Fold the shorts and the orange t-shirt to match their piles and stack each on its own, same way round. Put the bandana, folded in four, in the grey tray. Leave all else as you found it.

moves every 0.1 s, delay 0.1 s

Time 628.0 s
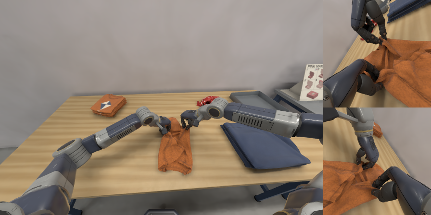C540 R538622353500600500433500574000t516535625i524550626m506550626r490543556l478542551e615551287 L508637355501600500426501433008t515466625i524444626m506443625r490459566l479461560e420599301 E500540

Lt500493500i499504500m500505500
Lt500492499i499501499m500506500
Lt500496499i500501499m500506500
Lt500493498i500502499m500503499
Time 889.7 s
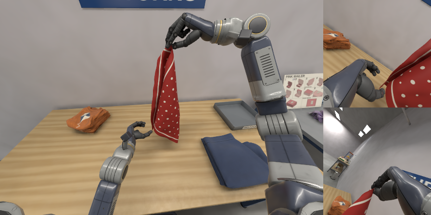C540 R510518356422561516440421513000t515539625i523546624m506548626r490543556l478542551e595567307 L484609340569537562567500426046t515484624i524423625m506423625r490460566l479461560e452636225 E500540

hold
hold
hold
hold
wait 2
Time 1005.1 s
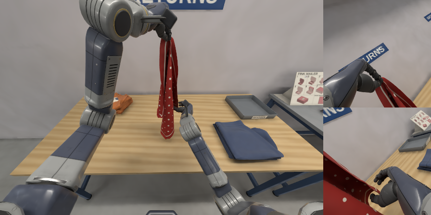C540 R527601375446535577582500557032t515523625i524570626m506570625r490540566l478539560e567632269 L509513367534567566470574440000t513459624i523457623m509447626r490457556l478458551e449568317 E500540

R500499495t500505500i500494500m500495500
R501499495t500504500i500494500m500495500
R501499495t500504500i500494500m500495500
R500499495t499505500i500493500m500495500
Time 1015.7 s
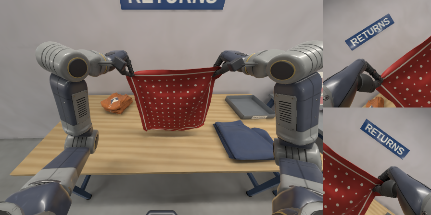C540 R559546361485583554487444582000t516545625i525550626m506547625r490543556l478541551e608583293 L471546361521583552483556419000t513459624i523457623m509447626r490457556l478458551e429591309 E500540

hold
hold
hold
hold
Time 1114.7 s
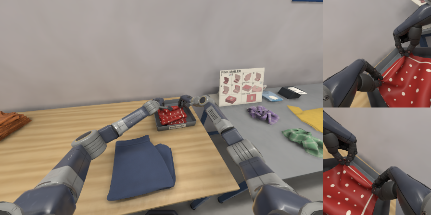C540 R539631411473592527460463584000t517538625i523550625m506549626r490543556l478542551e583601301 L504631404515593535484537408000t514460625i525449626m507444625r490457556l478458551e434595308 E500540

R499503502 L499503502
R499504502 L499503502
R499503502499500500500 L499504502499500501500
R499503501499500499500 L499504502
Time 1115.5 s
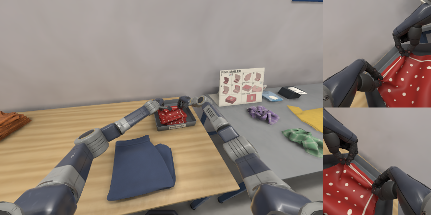C540 R538635414474593526459465584000t517538625i523550625m506549626r490543556l478542551e579599304 L504635407514593533483535408000t514460625i525449626m507444625r490457556l478458551e436594309 E500540

R499504502 L499504502
R499503502500500499500 L499504501499500500500
R500503501499500499500 L499504501
R500504500 L499504501
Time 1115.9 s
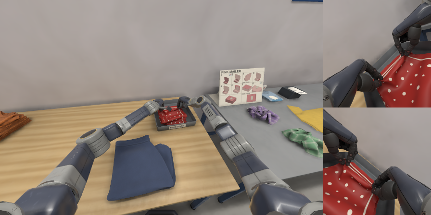C540 R538637415474594524459467585000t517538625i523550625m506549626r490543556l478542551e577598305 L503637408514594531483533407000t514460625i525449626m507444625r490457556l478458551e438594309 E500540

R499503500 L498504501
R499501499500500499500 L499501500
hold
hold
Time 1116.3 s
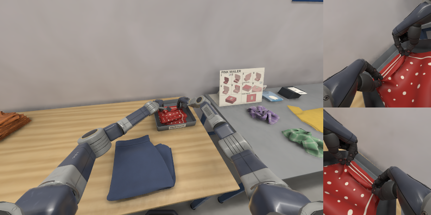C540 R538639416475594523459468585000t517538625i523550625m506549626r490543556l478542551e575597306 L503639409514594531483533407000t514460625i525449626m507444625r490457556l478458551e439594309 E500540

hold
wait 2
R501498498
hold
hold
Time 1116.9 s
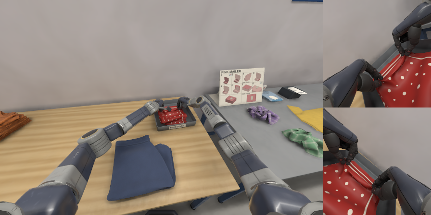C540 R538639416475594523459468585000t517538625i523550625m506549626r490543556l478542551e575597306 L503639409514594531483533407000t514460625i525449626m507444625r490457556l478458551e439594309 E500540

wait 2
R500498498e502500502 L499498498e501500502
Re504503502 Le500503503
Re503508502 Le499507503
Re503510503 L499499499499500500500e499509503
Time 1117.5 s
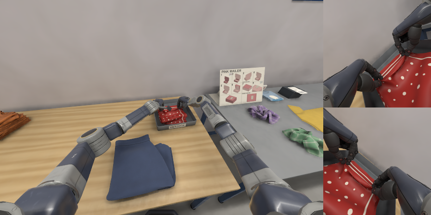C540 R538637416475594524459468585000t517538625i523550625m506549626r490543556l478542551e577596306 L503637409514594531483533407000t514460625i525449626m507444625r490457556l478458551e438593310 E500540

Re503511503 Le500510504
Re502510503 Le499509503
Re501508503 L499499498e500508502
R500499498e500505502 Le500506502
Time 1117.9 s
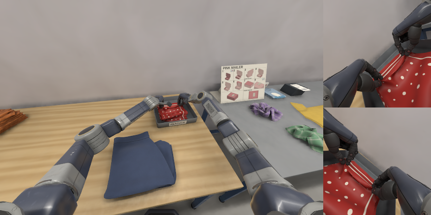C540 R538629416475594523459468585000t517538625i523550625m506549626r490543556l478542551e579594307 L503629409514594530483532407000t514460625i525449626m507444625r490457556l478458551e437590311 E500540

Re499503502
hold
L499500499
hold
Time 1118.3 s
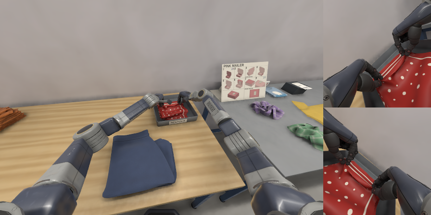C540 R538626416475594523459468585000t517538625i523550625m506549626r490543556l478542551e580593307 L503626409515594530483532407000t514460625i525449626m507444625r490457556l478458551e437589311 E500540

hold
R500500500500501500500 L499500500
R499500502501502500500 L499500502501500500500
R499500503502503501500 L499500504502500500500
R499500504502503501500 L498500504502499500500
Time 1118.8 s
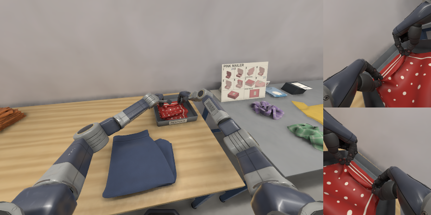C540 R538626417475594524460467585000t517538625i523550625m506549626r490543556l478542551e579593307 L503626410515594531483533407000t514460625i525449626m507444625r490457556l478458551e437589311 E500540

R498499505502503500500 L498500505502499500500
R498499506502504500500 L498499505502500500500
R498499505502504501500 L498499506502500500500
R499499505502504501500 L499499506502500500500
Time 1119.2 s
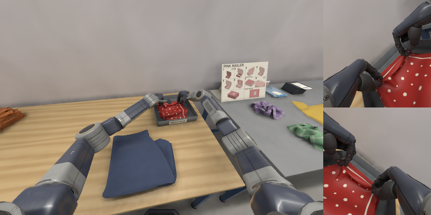C540 R537627420476593528465465586000t517538625i523550625m506549626r490543556l478542551e577593308 L503626413514593533484536408000t514460625i525449626m507444625r490457556l478458551e438589311 E500540

R499499505502504500500 L499499505502500500500
R498499505502504500500 L498499504502500500500
R498499504 L498499504
R499499502501502501500 L499499503501500499500
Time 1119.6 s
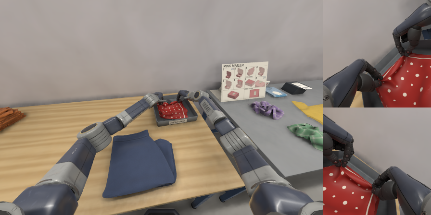C540 R537627423476592532470462587000t517538625i523550625m506549626r490543556l478542551e576593308 L502627415514592536484538409000t514460625i525449626m507444625r490457556l478458551e440588312 E500540

hold
L500499499501500500500
L500499498
hold
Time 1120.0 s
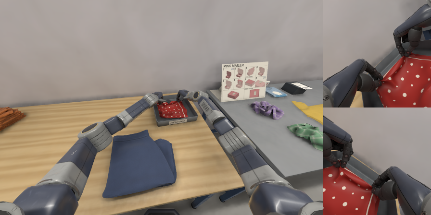C540 R537627424476591533472461588000t517538625i523550625m506549626r490543556l478542551e575593309 L502626417515592537484539409000t514460625i525449626m507444625r490457556l478458551e441588312 E500540

hold
hold
L499500499
R500500499501500500500 L499500500501500500500
R499501501502500500500 L499501501
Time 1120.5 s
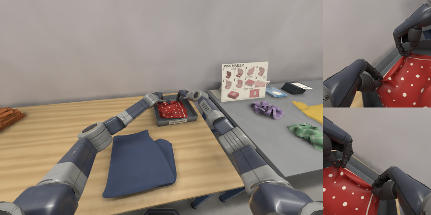C540 R537627424476591533472461588000t517538625i523550625m506549626r490543556l478542551e575593309 L502627417515592537484540410000t514460625i525449626m507444625r490457556l478458551e441589312 E500540

R499502501502500500500 L499502501502500500500
R499502501503500501500 L499503502503500499500
R500503500503500501500 L499504501504500499500
R500505499503501501500 L499504500504500499500
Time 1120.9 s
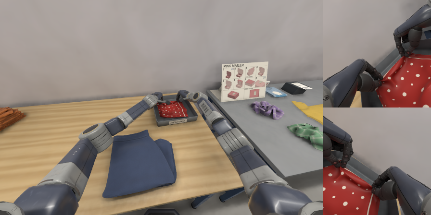C540 R536628425475590537472457586000t517538625i523550625m506549626r490543556l478542551e574593309 L502628418516590540484543411000t514460625i525449626m507444625r490457556l478458551e441590311 E500540

R500504498 L499504500
R500504498501500500500 L499505499
R500504498 L499505498
R500505497 L499505498
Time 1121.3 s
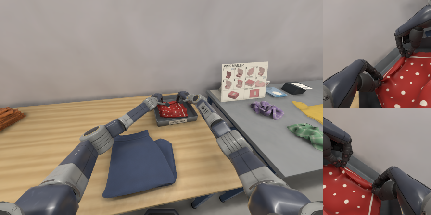C540 R536630426475589539473455585000t517538625i523550625m506549626r490543556l478542551e573595308 L502630419516589543484545412000t514460625i525449626m507444625r490457556l478458551e441592311 E500540

R500504496 L499504499
R500504496 L500503499
R500505497500500500500 L500502499
R500504497
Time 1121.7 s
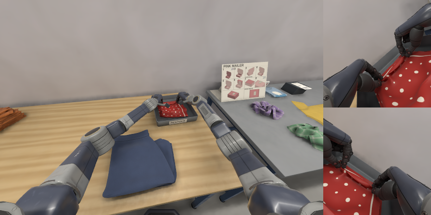C540 R536631426474588539473454585000t517538625i523550625m506549626r490543556l478542551e573596308 L502632419516589543484545412000t514460625i525449626m507444625r490457556l478458551e442593311 E500540

R499499499 L499499499
hold
hold
hold
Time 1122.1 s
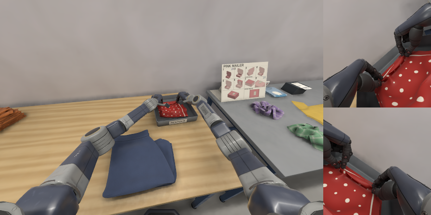C540 R536631426474588539473454585000t517538625i523550625m506549626r490543556l478542551e573596308 L502632419516589543484545412000t514460625i525449626m507444625r490457556l478458551e442593310 E500540

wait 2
R499500499t504542476i495481490m497480486 L499499500t507458476i492522489m498518490
R499499500t502527487i498492496m499492493r500498502l500499501 L500499501t505474487i496511495m499509494r500501502l501501502
R499499501t499500498i501512501m500512499r500499504l500499503 L500498502t502501498i499492500m499494499r500501503l501501503
R498499501t498484500i501517501m499518500r500499506l500499505 L500498501t501517500i499481500m499486501r500501506l501502507
